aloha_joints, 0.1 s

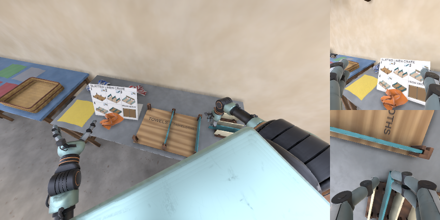R joints -15 50 85 52 -72 19, 340 -528 146, 0 0 -100, 92 -39 0, 21, tips 0 -19 145, 12 19 147, -12 19 147. L joints -25 15 128 1 -15 92, 509 249 434, 99 -11 -5, -11 -98 -17, 126, tips 0 75 145, 12 -74 147, -12 -74 147. Torso joints 931. Base. Head -25 55. Camera 116 -31 903, 52 -24 -82, -42 -91 0
[-0.443, 0.257, 2.241, 0.024, -0.259, 1.611, 1.00, 0.000, 0.075, 0.145, 0.012, -0.074, 0.147, -0.012, -0.074, 0.147, -0.257, 0.878, 1.484, 0.901, -1.257, 0.335, 0.17, 0.000, -0.019, 0.145, 0.012, 0.019, 0.147, -0.012, 0.019, 0.147, 0.931, 0.000, 0.000, 0.000, -0.437, 0.958]

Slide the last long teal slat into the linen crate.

[-0.443, 0.255, 2.242, 0.024, -0.260, 1.610, 1.00, 0.000, 0.075, 0.145, 0.012, -0.074, 0.147, -0.012, -0.074, 0.147, -0.315, 0.964, 1.382, 1.029, -1.151, 0.322, 0.17, 0.000, -0.020, 0.146, 0.012, 0.019, 0.147, -0.012, 0.019, 0.147, 0.931, 0.000, 0.000, 0.000, -0.434, 0.958]
